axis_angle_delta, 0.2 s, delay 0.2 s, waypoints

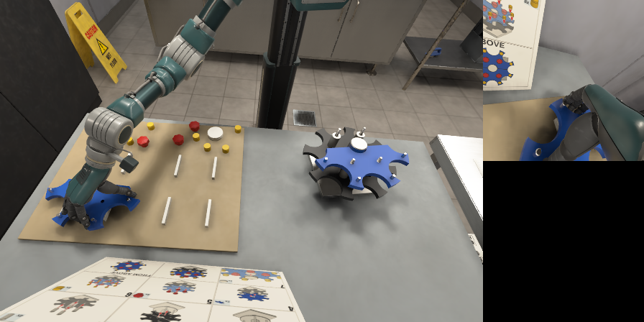R 506 -632 44, 14 1 -99, 59 -81 7, 96, tips 26 -28 116, 21 92 128, 3 82 127, -15 85 124, -29 112 97. Base. Camera 808 -357 611, -58 13 -81, 17 98 4

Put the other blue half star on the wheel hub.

position: 0.0 -0.1 2.0; rotation: -0.83 0.23 0.51 0.2; gripper: 8.5; thumb: -1.3 0.8 0.2; index: 0.4 -2.1 0.1; middle: 0.1 -2.0 -0.5; ring: 0.0 -2.3 -0.3; little: 0.0 0.0 0.0
